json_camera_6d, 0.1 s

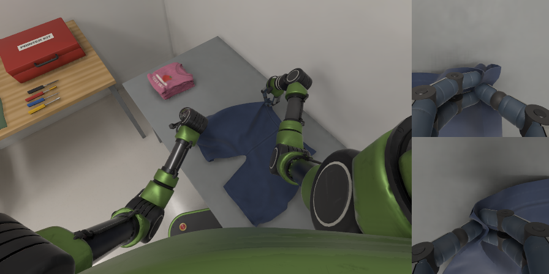R 310 -181 973, -3 40 92, 59 75 -31, 0, tips 0 -6 142, 12 6 144, -12 6 144. L -77 -35 904, -4 35 94, -39 -87 31, 0, tips 0 3 140, 12 -8 144, -12 -7 144. Base. Camera 883, 0 -44 -90
{"right": {"position": [0.310, -0.181, 0.973], "rotation": [0.807, -0.529, 0.263, 0.589, 0.748, -0.305], "gripper": 0.000, "thumb": [0.000, -0.006, 0.142], "index": [0.012, 0.006, 0.144], "middle": [-0.012, 0.006, 0.144]}, "left": {"position": [-0.077, -0.035, 0.904], "rotation": [-0.920, 0.351, -0.173, -0.389, -0.868, 0.310], "gripper": 0.000, "thumb": [0.000, 0.003, 0.140], "index": [0.012, -0.008, 0.144], "middle": [-0.012, -0.007, 0.144]}, "base": [0.000, 0.000, 0.000]}

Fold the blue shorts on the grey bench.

{"right": {"position": [0.310, -0.180, 0.969], "rotation": [0.807, -0.529, 0.263, 0.589, 0.748, -0.306], "gripper": 0.000, "thumb": [0.000, 0.012, 0.131], "index": [0.012, -0.008, 0.137], "middle": [-0.012, -0.008, 0.137]}, "left": {"position": [-0.073, -0.031, 0.874], "rotation": [-0.934, 0.323, -0.155, -0.355, -0.891, 0.282], "gripper": 0.000, "thumb": [0.000, -0.013, 0.131], "index": [0.012, 0.007, 0.137], "middle": [-0.012, 0.008, 0.137]}, "base": [0.000, 0.000, 0.000]}
